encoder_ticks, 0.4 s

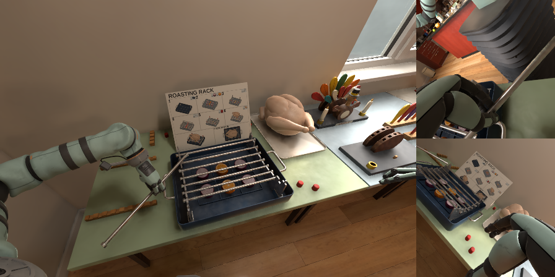R joints 16 67 10 105 123 -93 9, 441 -367 252, -5 19 -98, 77 64 9, 80, tips 12 -7 104, 17 85 105, 3 85 106. L joints 31 75 -33 111 136 -93 -46, 353 288 139, -3 7 -100, 30 95 6, 5, tips 13 -30 104, 18 -48 103, 3 -47 103. Torso joints 260. Base. Head 16 37. Camera 132 24 633, 70 22 -68, 27 -96 -3
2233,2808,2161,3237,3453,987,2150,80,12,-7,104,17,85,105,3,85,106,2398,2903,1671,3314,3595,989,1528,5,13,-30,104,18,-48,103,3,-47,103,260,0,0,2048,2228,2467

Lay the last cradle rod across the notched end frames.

2231,2808,2163,3238,3454,987,2149,80,12,-7,105,17,85,105,3,85,106,2605,2721,1536,3265,3617,869,1598,0,14,-41,101,17,-42,101,3,-42,100,260,0,0,2048,2227,2467
